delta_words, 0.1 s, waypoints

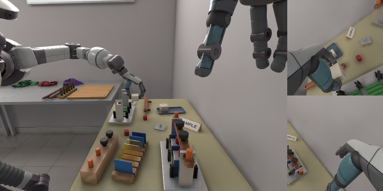R 153 32 247, 0 100 0, 93 0 37, 119, tips 21 -14 152, 30 130 154, 6 130 155. L -63 340 981, 1 100 0, -100 1 2, 47, tips 21 -24 153, 34 -92 155, 9 -91 154. Base. Camera 461, -1 32 95, 100 2 0

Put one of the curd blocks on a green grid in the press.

R left 1 up 1 tipaway 0t500500500 L left 67 near 4 tipleft 1 close 14t500497500i500501500m500502500 B500500500
